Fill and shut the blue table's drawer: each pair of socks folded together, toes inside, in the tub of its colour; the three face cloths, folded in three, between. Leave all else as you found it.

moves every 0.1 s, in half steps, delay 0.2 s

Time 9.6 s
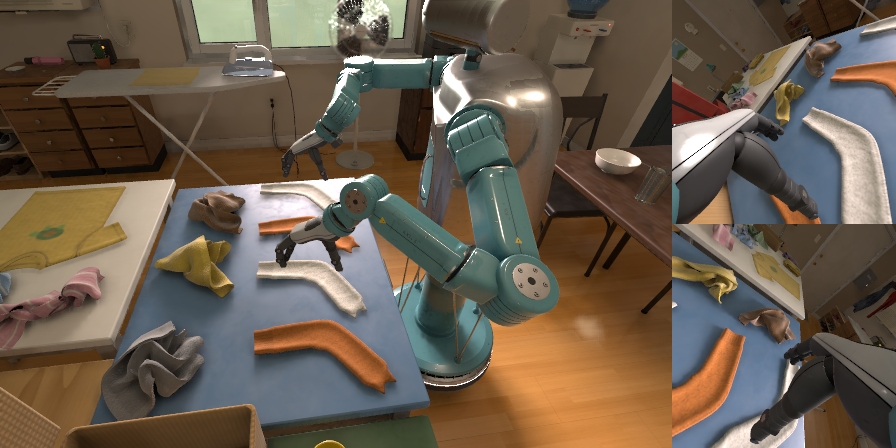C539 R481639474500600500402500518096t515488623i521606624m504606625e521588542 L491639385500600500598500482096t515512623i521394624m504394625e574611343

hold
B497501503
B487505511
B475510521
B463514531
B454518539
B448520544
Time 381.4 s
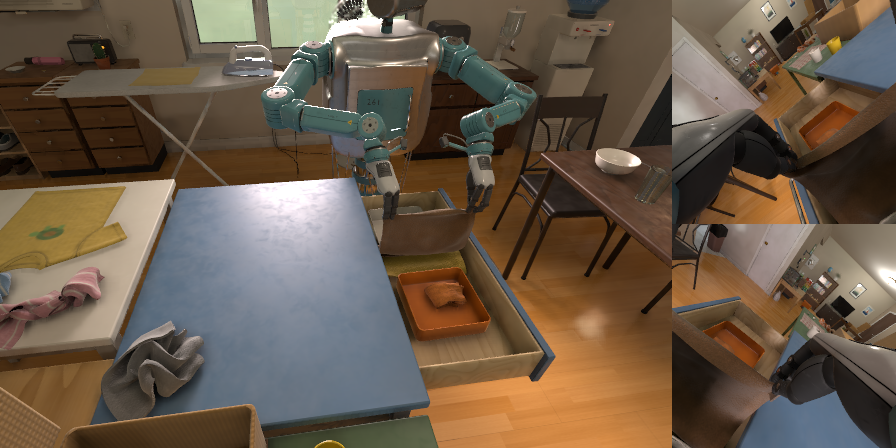C539 R538644434509599489515488402000t514540624i522551626m503549624e464598496 L594645443494599487486513598000t512460625i521453624m504451626e643603528

R502518475502500501500 L504518474502500501500
R503516476502500501500 L503518476503500499500
R504512480502500501500 L506512481503500499500
R501508487 L503508488
L502504494
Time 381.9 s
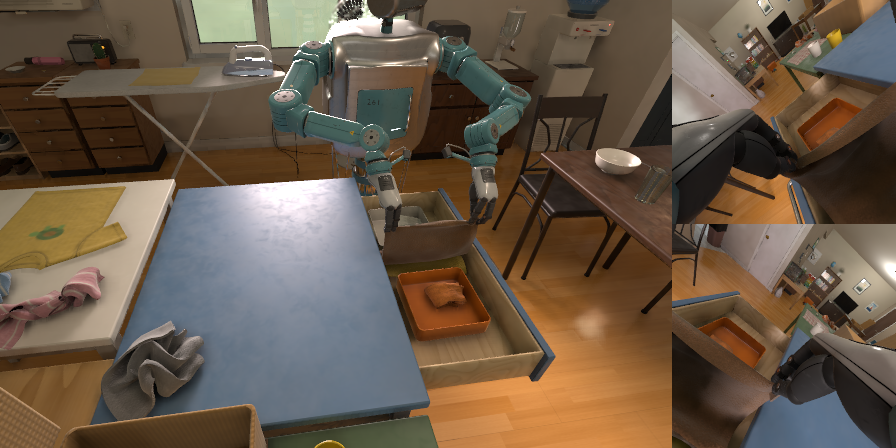C539 R539649428508599492514491401000t514541624i522551626m503549624e469599495 L595649436494599490486509599000t512460625i521453624m504451626e637604525

hold
hold
hold
hold
hold
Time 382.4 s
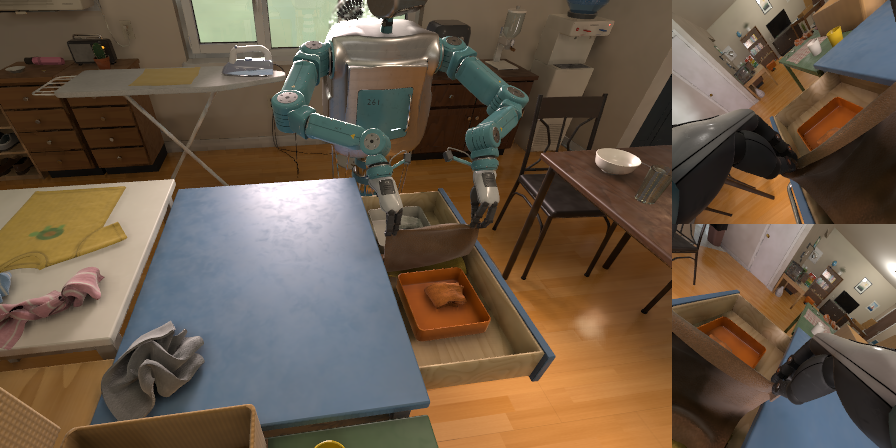C539 R539650426508599492514491401000t514541624i522551626m503549624e470600495 L596650435494599490486509599000t512460625i521453624m504451626e636604525

R500496500 L499496502
R498494504 L499492502
R499486508498500499500 L500486504498500499500
R497480512e487486501 L501482509
R497478512498500499500e485484500 L500480511498498499500
R497478514497500501500 L500478511496498498500
R497482514497500501500 L499480508496500498500
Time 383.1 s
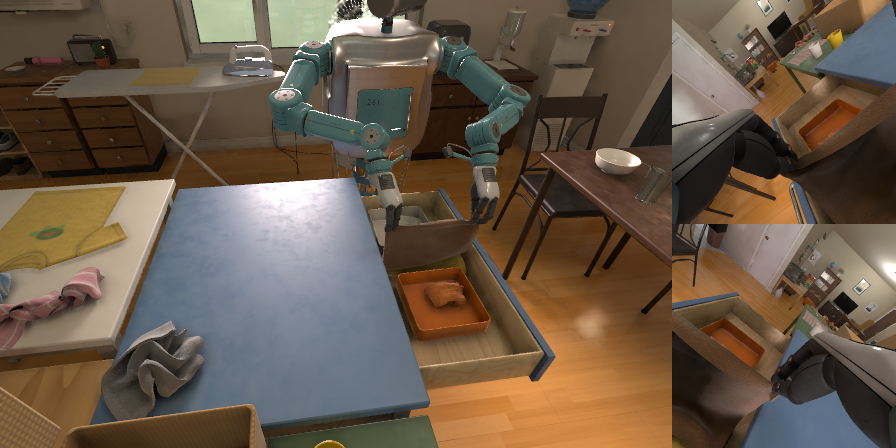C539 R539647428509599491514490402000t514541624i522551626m503549624e469599495 L595647436495599489486510598000t512460625i521453624m504451626e637604525

R497480512496500498500 L499480508
R497478512 L500480511498500499500
R497478512497500501500 L500480511
R498484510497500501500 L500484506498500499500
R500490506 L499490502
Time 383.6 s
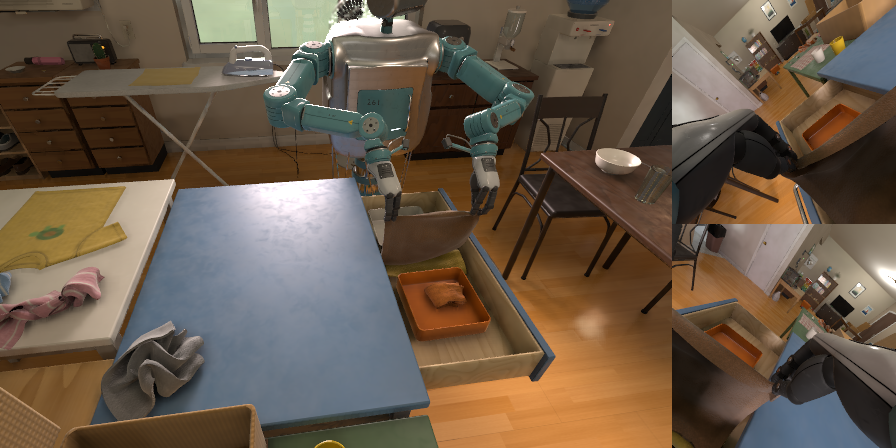C539 R539642432509599488514487402000t514540624i522551626m503549624e465596495 L595642438495599486485513598000t512460625i521453624m504451626e640602526

hold
hold
hold
R499502497 L501500498
R500504494 L502502494
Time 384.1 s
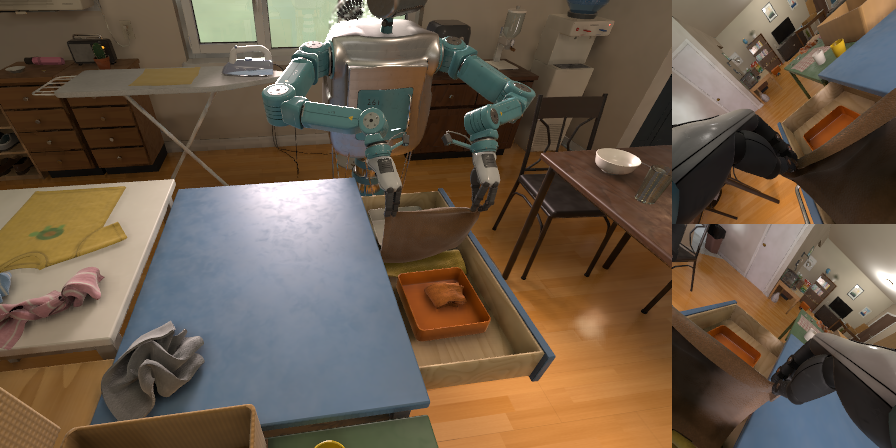C539 R539640433509599487514486402000t514540624i522551626m503549624e464595495 L595640439495599486485514598000t512460625i521453624m504451626e641602527

R500506489502500501500 L503506486
R502508486 L503510482502500501500
R502510484503500499500 L504512480e487494490
R500512483503500499500 L504512480503500499500
R500512483502500501500 L503512482503500499500
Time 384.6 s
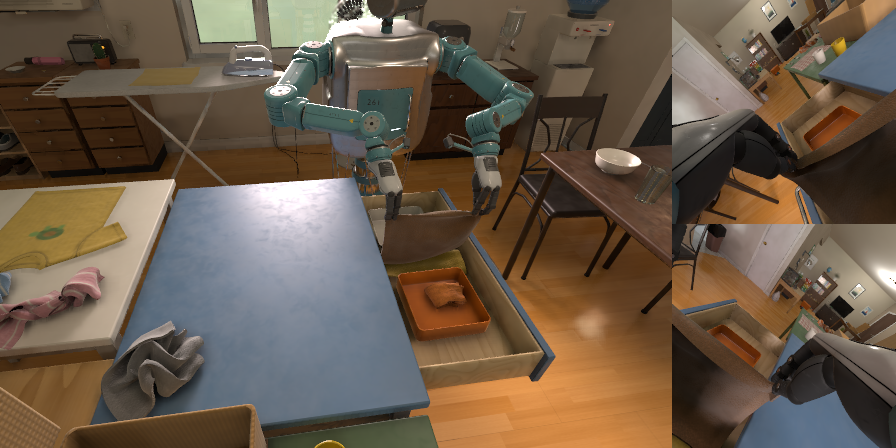C539 R539641430509599488514487402000t514540624i522551626m503549624e466596495 L595641436495599487485512598000t512460625i521453624m504451626e639602526

R502514484502500501500 L502514484
R502514484502500501500 L504514484502500501500
R502514486502500501500 L503516486504500502500
R502516486504500502500 L503516486
R502518486 L501516487503500499500
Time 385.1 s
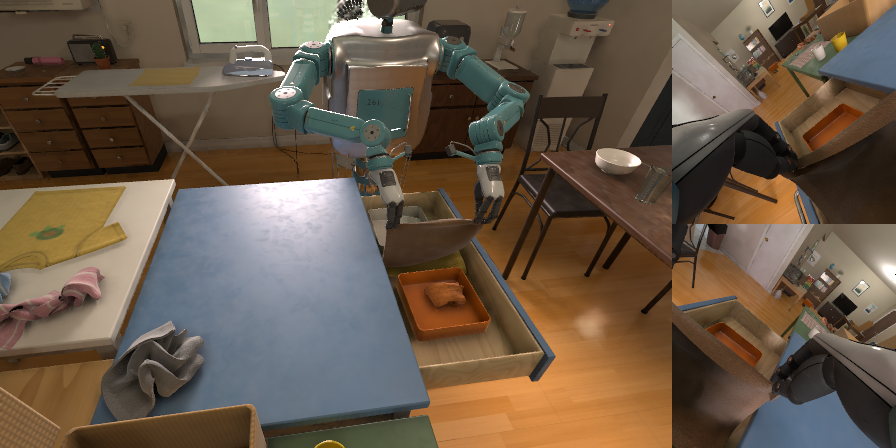C539 R540645426508599491515490402000t514541624i522551626m503549624e469597494 L596645431494599489485510598000t512460625i521453624m504451626e635601523

R502518486503500499500 L503518488503500499500
R501518487503500499500 L503518488503500499500
R499514491502500501500 L501514492
R500508494 L502508496502500501500
L503504499
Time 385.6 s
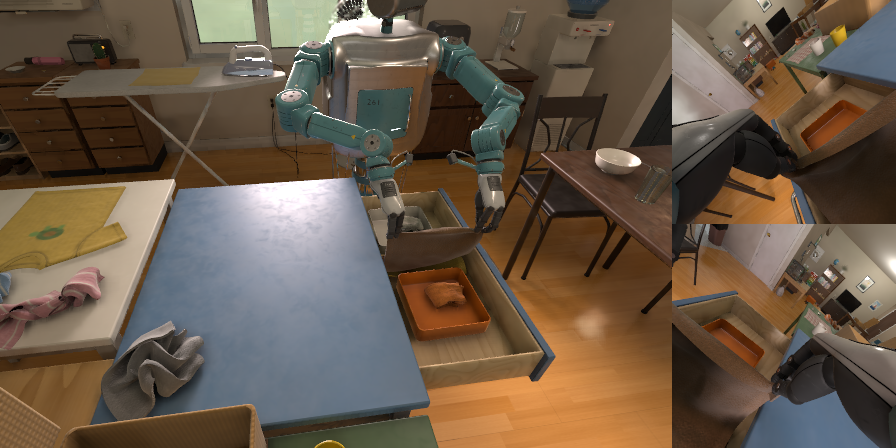C539 R540650422508599494515493401000t514541624i522551626m503549624e473599494 L596649428494599492485508599000t512460625i521453624m504451626e630602521

hold
L500500500
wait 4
R498500504 L500500504
R500502506 L499502508
R499504513 L499504519499500497500
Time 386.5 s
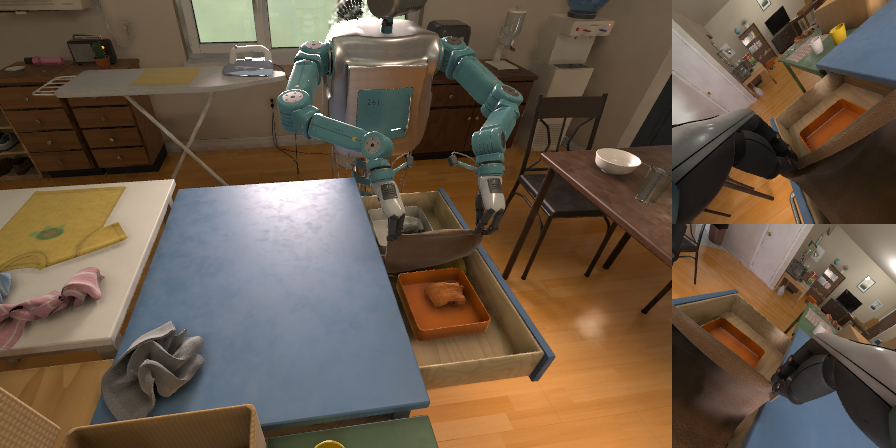C539 R540650422508599494515493401000t514541624i522551626m503549624e474599494 L597650428494599492485507599000t512460625i521453624m504451626e630603521

R498506516499500502500 L498506525
R497506518 L497508529
R497508518e488498502 L497508529
R497510518499500502500e488498502 L498508527
R500508517 L498510527498500499500
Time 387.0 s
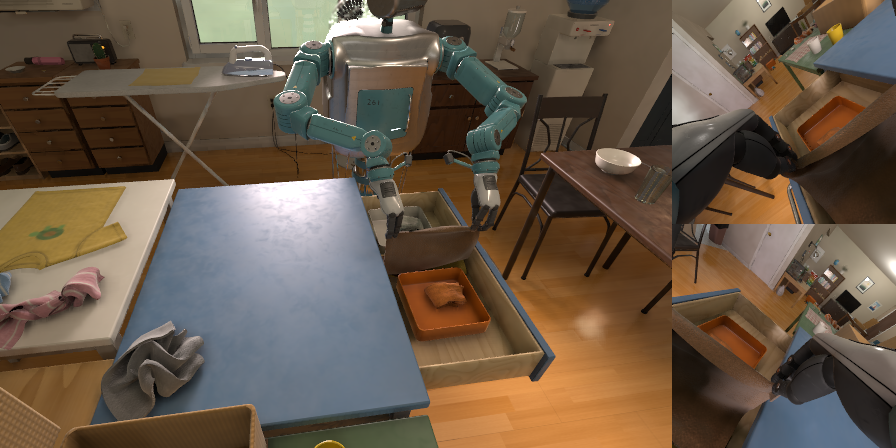C539 R540652426507599493515492401000t514541624i522551626m503549624e472600495 L596652434495599491486508599000t512460625i521453624m504451626e634604524

R499510519 L498512527
R497512518497502501500 L498512525
R497512518 L497510523501500498500
R498512516 L497512523499500497500e513502510
R498512516499500502500 L497514523
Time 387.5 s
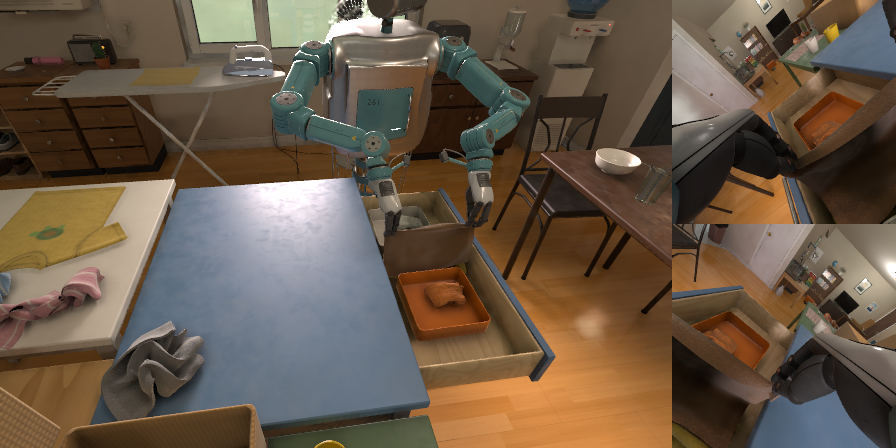C539 R539654431506599492514491401000t514541624i522551626m503549624e469601495 L595654441495599490486509599000t512460625i521453624m504451626e639607527

R498514516 L497514523
R498514516 L497514523
R498514516499500502500 L498512521
R498514516 L498514521499498497500
R498516516 L498516521
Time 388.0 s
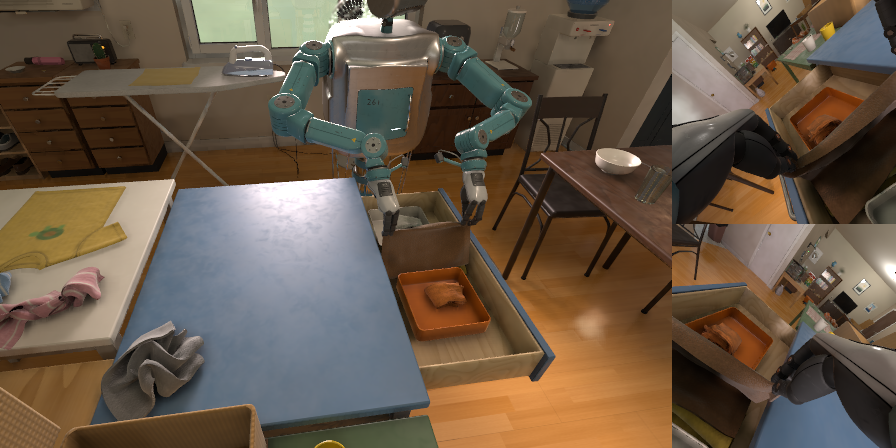C539 R539658435505599491514490402000t514541624i522551626m503549624e467603496 L594658447496599489486510598000t512460625i521453624m504451626e642609530

R498516516499500502500 L499516519501500498500
R500518517 L500518517502500496500
R500520517 L497520518
R498520516 L497520518
R498522516499500502500 L498522516501500498500
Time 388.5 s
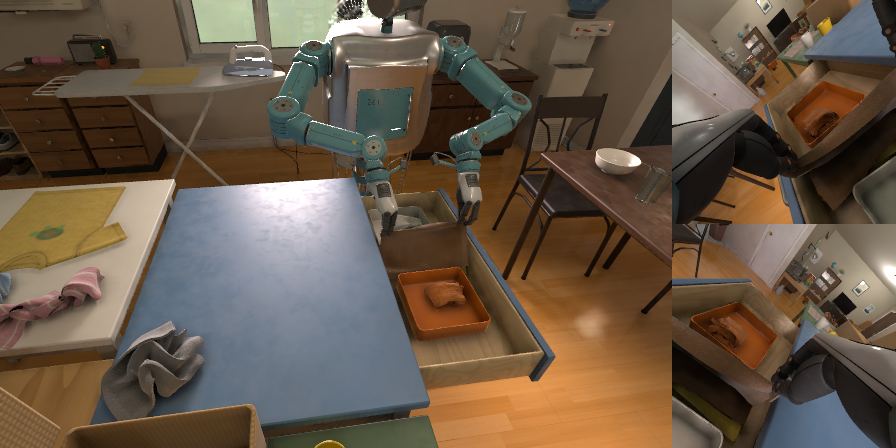C539 R539662440504599490515489402000t514541624i522551626m503549624e466606497 L594662452498599489485510598000t512460625i521453624m504451626e644612533

R498522516 L498524516502500496500
R498524516501500503500e499506502 L498524514
R497526514e499506502 L498524514501500498500
R498524514499500502500e501510503 L500524515499500497500
R498526516e500512504 L498524514500500496500
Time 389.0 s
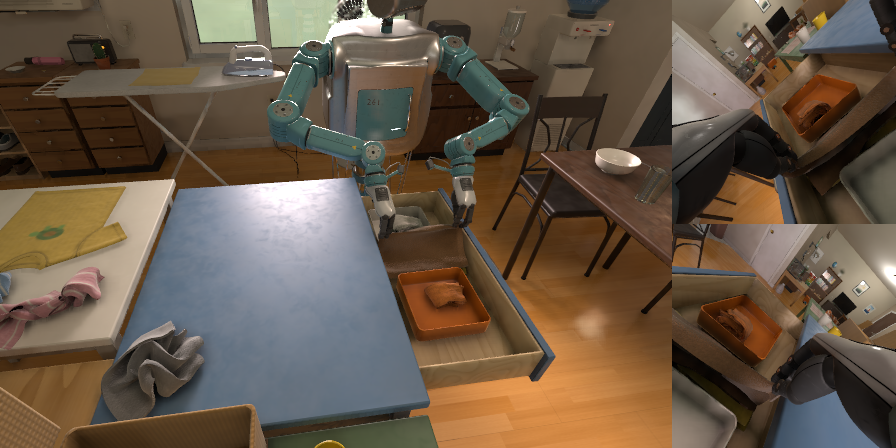C539 R538668444503599490515490402000t514541624i522551626m503549624e465609499 L593668456500599490485510598000t512460625i521453624m504451626e644615534

R498518510 L498518510
R498512506 L500512504
R498506504 L501506503
hold
hold
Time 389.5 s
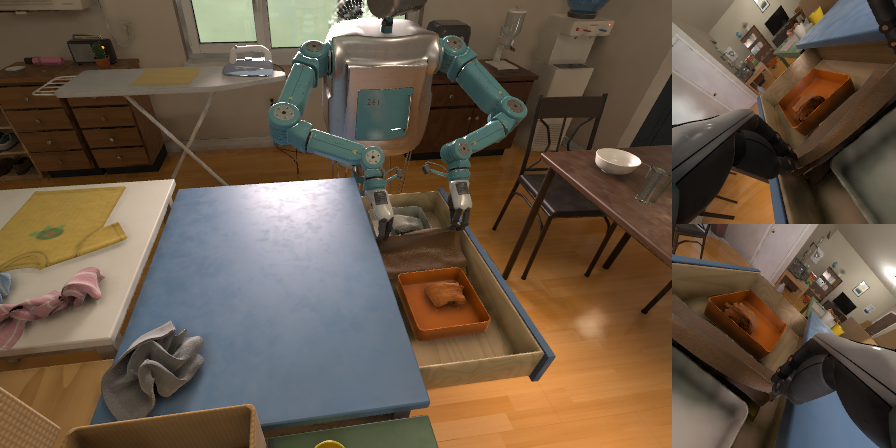C539 R538673447502599490515489402000t514541624i522551626m503549624e465611499 L593673459502599490486511598000t512460625i521453624m504451626e644618536

hold
R500500496502502501500 L502500496502500501500
R501500492504502502500 L504500491504500500500
R502502486507500503500 L504502484508500501500
R504504480510500502500 L504504480510500502500
R505504478512500503500 L503506477513500501500e482486480
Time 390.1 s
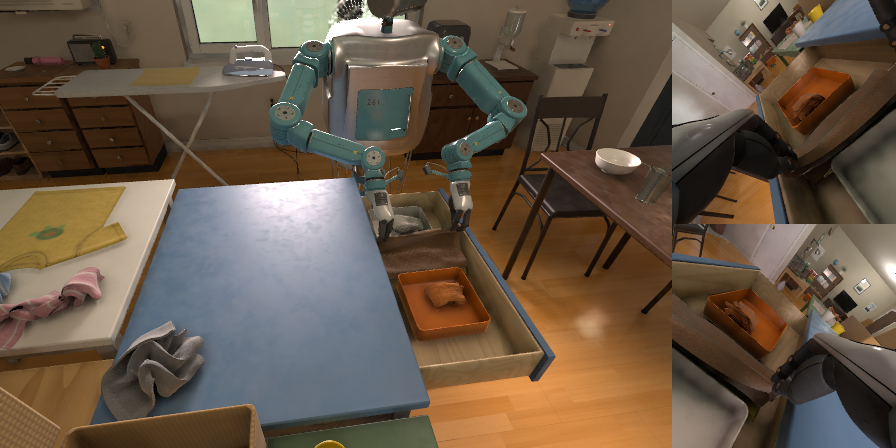C539 R538673446501600492514491401000t514541624i522551626m503549624e466611499 L593673458501600492486508599000t512460625i521453624m504451626e643617535

R505504478512500503500 L503506477513500501500e481484477
R503504477513500501500 L503506477511500500500
R502506479513500501500 L504508480510500502500
R504506480510500502500 L504508480512500503500
R503508482510500502500 L504508480513500501500
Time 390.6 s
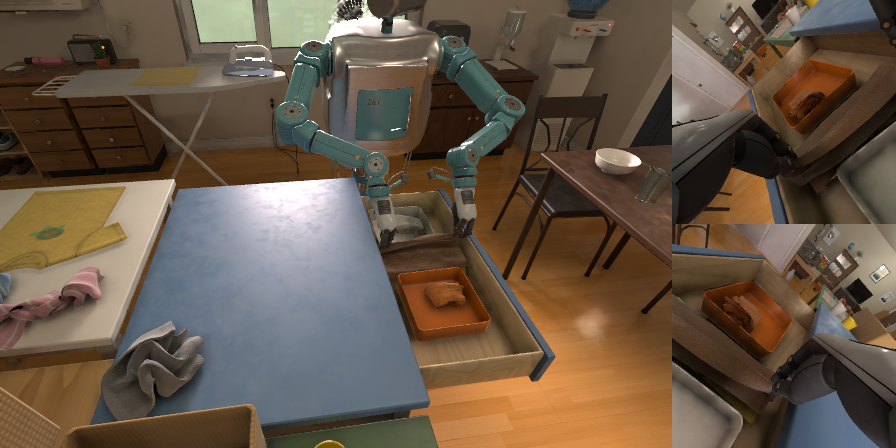C539 R539675441500600503514503401000t514541624i522551626m503549624e471609497 L594675452500600502485498599000t512460624i521453624m504451626e639615531

R505510483510500502500 L501510481511500500500
R503512482510500502500t507538479i496471484m502487493 L503512482510500502500
R503514482512500503500 L505514483510500502500
R504514484512500503500 L502514484511500500500
R504516484510500502500 L502516484513500501500
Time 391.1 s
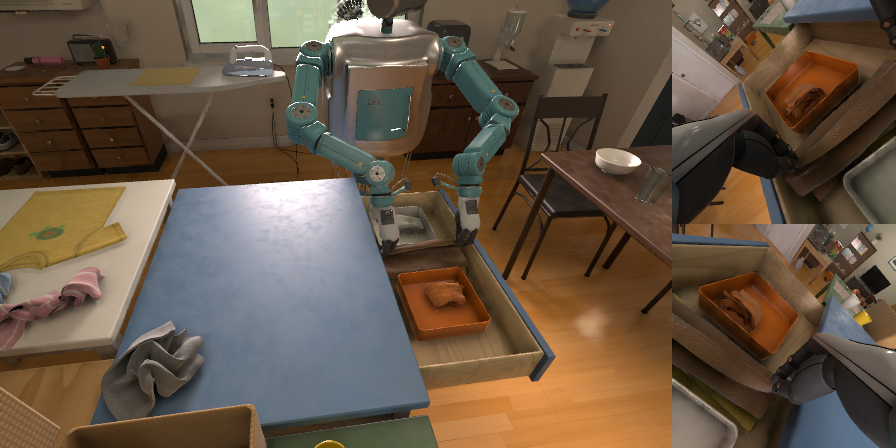C539 R540678436498599513514513402000t514541624i522551626m504549625e479609496 L595678447498599513486487598000t512460624i521453624m504450626e632613526

R503516486510500502500 L502516484510500502500
R502512490508500501500 L503512488508500501500
R502508494504500500500 L500508494
hold
L500502500
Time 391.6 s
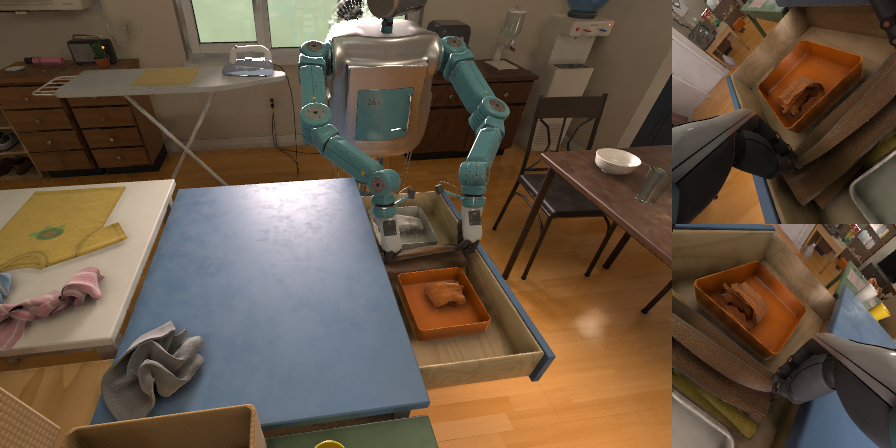C539 R541681433497597522514522404000t514541624i522551626m504549625e489610497 L595681444497597522486478596000t512460624i521453624m504450626e623613522

R500500500
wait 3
R500502500t506534482i496475487m501489494 Lt508464481i497521488m502513492
R499502497t503517492i498490494m500500497 L501502498t505482491i499505496m501502496
Rt502495499i499509500m500512500 Lt504504499i500487502m501488500
Rt501487500i499513499m501514500 Lt504513500i500482501m501486500
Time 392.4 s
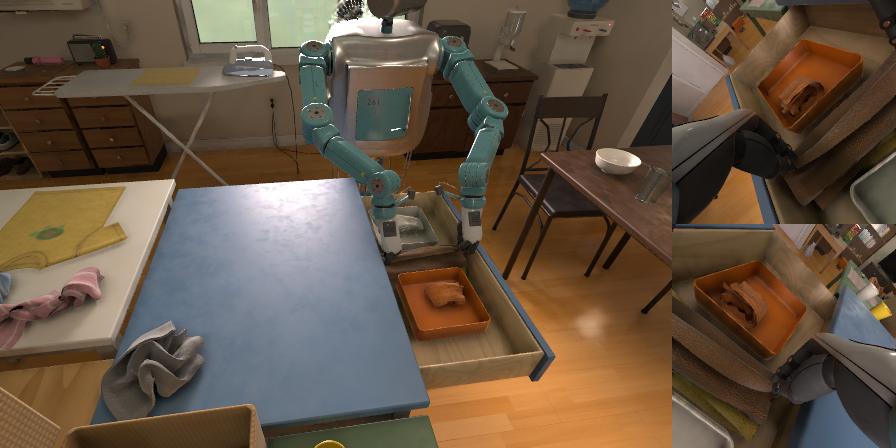C539 R541682433497597522514522404000t514541624i522551626m504549625e489610497 L595682444497598522486478596000t512460624i521453624m503450626e622613522

Rt502484501i499512499m501515501 Lt504515501i499483500m501487499
Rm500508501 Lm501493499
Rt500497500i500503500m500502500 Lt500503501i500497500m500498500
Rm500499500 Li500501500
Rt500501500i500499500 Lt500499500m500501500
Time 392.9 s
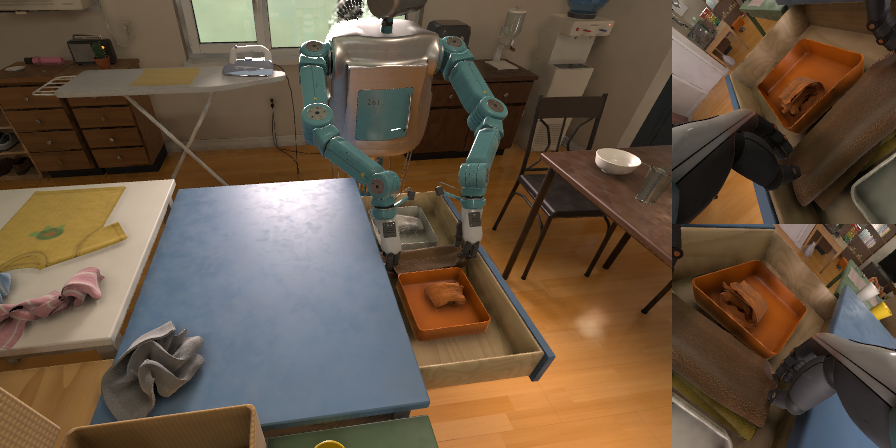C539 R540682432497597522514522404023t515528624i521566625m504566625e490610497 L595682444497598522486478596023t515472624i521434625m504434625e622613522

Li500501500
hold
R503498499 L499498497
R503496497 L500494496
R502488494498500499500 L500486494
R501480492 L499480491497500501500
R501474492496500500500 L500474489496500500500
